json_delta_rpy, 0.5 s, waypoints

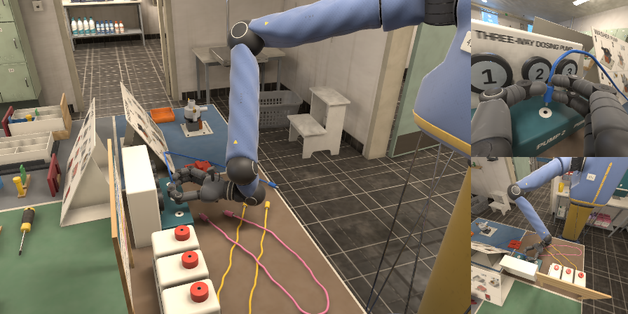R 809 -410 116, 87 -50 -1, -50 -86 8, 6, tips 0 -16 158, 15 12 161, -15 14 161. Base. Camera 900 581 764, -26 -83 -49, -96 30 0

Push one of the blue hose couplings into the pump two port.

{"arm": {"position": {"x": -0.3, "y": 0.7, "z": -8.3}, "rotation": {"roll": 0.1, "pitch": 0.2, "yaw": 0.1}, "grip": 0.00, "thumb": {"thumb_x": 0.0, "thumb_y": 12.3, "thumb_z": -6.4}, "index": {"index_x": 0.0, "index_y": -12.6, "index_z": -6.9}, "middle": {"middle_x": 0.0, "middle_y": -12.6, "middle_z": -6.8}}}
